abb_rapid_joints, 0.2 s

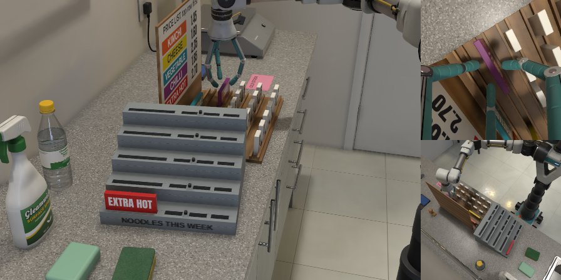R joints 91 67 -92 88 85 -89 -99, 577 -542 79, 0 -10 -100, -50 86 -8, 41, tips 0 -27 199, 23 13 200, -23 13 200. Torso joints 404. Base. Camera 227 921 728, 22 -84 -49, -97 -26 0
MoveAbsJ [90.9,66.6,-92.5,87.6,84.5,-89.4,-98.7], vmax, fine, tool0;
g_MoveTo 40.7;
Set_thumb [0.0,-27.2,199.3];
Set_index [22.8,13.3,199.6];
Set_middle [-23.0,13.4,199.7];
Set_torso [404.0];
Set_base [0.0,0.0,0.0];

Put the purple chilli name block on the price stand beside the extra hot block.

MoveAbsJ [88.8,66.8,-92.9,87.7,83.8,-87.0,-99.1], vmax, fine, tool0;
g_MoveTo 40.6;
Set_thumb [0.0,-27.3,199.4];
Set_index [22.8,13.2,199.6];
Set_middle [-23.2,13.5,200.2];
Set_base [0.0,0.2,0.0];
